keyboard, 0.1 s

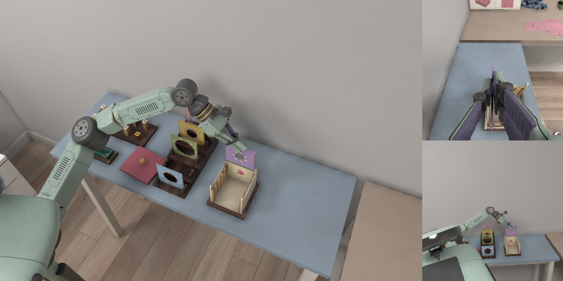R 62 865 670, 68 66 -33, -44 0 -90, 3. Base. Camera 1996, -3 78 63, 100 4 0

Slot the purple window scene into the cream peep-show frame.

> d1 f10 s1 x2
